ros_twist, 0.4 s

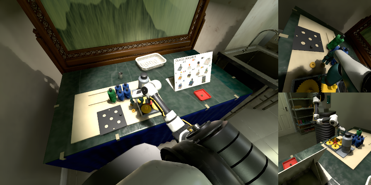R 450 -265 101, 1 1 -100, 71 71 2, 44, tips 15 17 124, 24 77 125, 6 76 125, -10 40 66, -21 39 59. Base. Head -32 49. Camera 63 -45 745, 55 -34 -76, -52 -85 0

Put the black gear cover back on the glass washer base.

twist: {linear: {x: 0.015, y: 0.091, z: -0.026}, angular: {x: -0.03, y: 0.00, z: 0.67}}
gripper: {position: 0.045}
thumb: {thumb_x: 0.000, thumb_y: 0.000, thumb_z: 0.000}
index: {index_x: 0.000, index_y: 0.000, index_z: 0.000}
middle: {middle_x: 0.000, middle_y: 0.000, middle_z: 0.000}
ring: {ring_x: 0.000, ring_y: 0.000, ring_z: 0.000}
little: {little_x: 0.000, little_y: 0.000, little_z: 0.000}
cmd_vel: {linear: {x: 0.000, y: 0.000}, angular: {z: 0.000}}
head: {pan: 0.00, tilt: 0.00}
